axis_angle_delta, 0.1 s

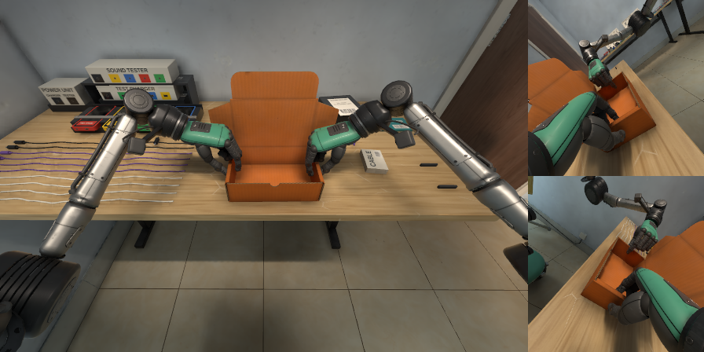R 564 -128 840, -1 13 -99, 1 99 13, 0, tips 15 36 123, 16 56 124, 7 45 63, -10 43 56, -22 42 51. L 562 82 855, 1 -32 -95, -3 95 -32, 8, tips 15 -30 125, 15 -63 126, 6 -43 75, -10 -40 66, -22 -39 59. Base. Head 0 31. Camera 195 0 1196, 71 0 -71, 0 -100 0

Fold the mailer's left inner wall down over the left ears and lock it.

right position: 0.0 0.1 -0.2; rotation: 0.23 0.92 0.32 0.1; thumb: 0.2 1.0 -0.3; index: 0.1 -0.6 -0.2; middle: 0.0 0.0 0.0; ring: 0.0 0.0 0.1; little: 0.1 0.0 0.1
left position: 0.1 0.2 -0.1; rotation: -1.00 0.02 0.05 5.6; gripper: 0.6; thumb: 0.0 -0.1 0.0; index: 0.0 0.0 0.0; middle: 0.0 0.0 0.0; ring: 0.0 0.0 0.0; little: 0.0 0.0 0.0
base: 0.0 0.0 0.0
